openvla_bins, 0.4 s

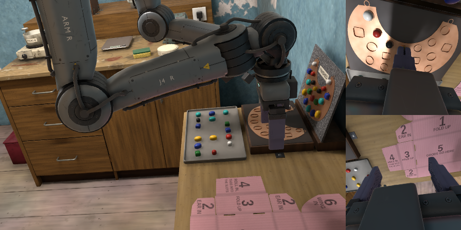R 210 31 738, 13 87 48, -7 49 -87, 94. L 318 -8 1072, 13 87 48, -7 49 -87, 1. Base. Camera 609, -13 -87 -48

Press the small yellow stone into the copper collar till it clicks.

128 128 128 128 128 128 255 128 130 129 128 128 128 1 128 128 128
